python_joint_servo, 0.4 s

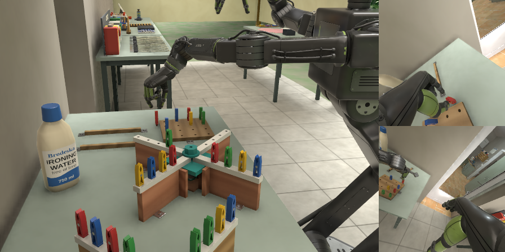R joints 102 80 -47 114 -87 108 -147, 353 -384 383, 0 0 -100, 100 0 0, 96, tips 15 -12 123, 21 106 124, 4 106 125, -13 107 122, -28 104 102. L joints 86 -12 -94 41 54 -72 75, 642 -82 84, 1 0 -100, -97 -25 0, 10, tips 15 -29 124, 15 -64 125, 6 -44 74, -10 -40 66, -22 -39 59. Torso joints 423. Base. Camera 506 1062 464, 1 -93 -38, -100 -1 0
right.servo_j([1.780, 1.393, -0.828, 1.985, -1.512, 1.889, -2.569])
right.gripper.move(0.096)
right.move_thumb(0.015, -0.012, 0.123)
right.move_index(0.021, 0.106, 0.124)
right.move_middle(0.004, 0.106, 0.125)
right.move_ring(-0.013, 0.107, 0.122)
right.move_little(-0.028, 0.104, 0.102)
left.servo_j([1.497, -0.211, -1.646, 0.723, 0.938, -1.260, 1.318])
left.gripper.move(0.010)
left.move_thumb(0.015, -0.029, 0.124)
left.move_index(0.015, -0.064, 0.125)
left.move_middle(0.006, -0.044, 0.074)
left.move_ring(-0.010, -0.040, 0.066)
left.move_little(-0.022, -0.039, 0.059)
torso.move(0.423)
base.move(0.000, 0.000, 0.000)

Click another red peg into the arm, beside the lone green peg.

right.servo_j([1.779, 1.395, -0.828, 1.985, -1.511, 1.887, -2.570])
left.servo_j([1.486, -0.212, -1.652, 0.721, 0.927, -1.250, 1.328])
left.move_index(0.015, -0.063, 0.125)
left.move_little(-0.021, -0.039, 0.060)
